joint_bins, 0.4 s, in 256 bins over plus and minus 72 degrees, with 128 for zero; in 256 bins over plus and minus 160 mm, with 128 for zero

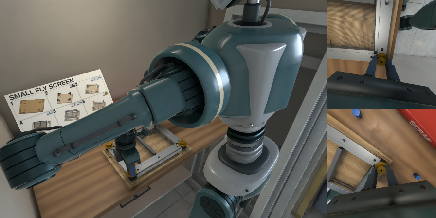R joints 80 15 -108 90 -100 69 -143, 425 -19 900, 0 0 -100, 67 -75 0, 25. L joints 60 69 -102 132 -127 69 146, 264 256 880, 1 0 -100, -96 26 -1, 25. Torso joints 499. Base. Camera -208 524 1479, 61 -58 -54, -71 -71 -4

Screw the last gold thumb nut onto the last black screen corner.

126 127 127 126 127 126 127 32 128 128 128 128 128 128 128 33 128 128 128 128
